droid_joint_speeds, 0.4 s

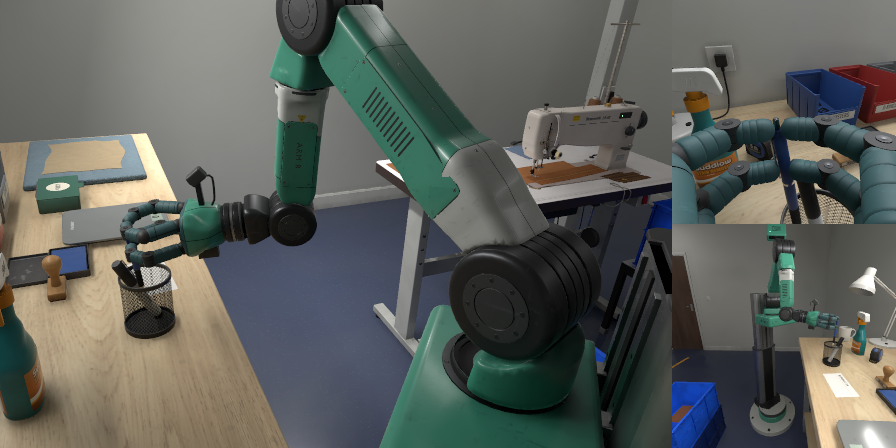R joints 26 47 128 126 80 -86, 618 -46 189, 88 46 -12, 46 -89 0, 4, tips 18 -13 127, 18 6 129, -18 11 130, -18 -12 130. Torso joints 889. Camera 90 517 572, 29 -85 -44, -93 -35 5

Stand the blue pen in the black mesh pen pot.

[0.03, 0.30, -0.12, -0.01, 0.11, -0.15, 1.00, 0.000, 0.000, 0.000, 0.000, 0.001, 0.002, 0.000, 0.000, 0.000, 0.000, 0.000, 0.000, 0.000]
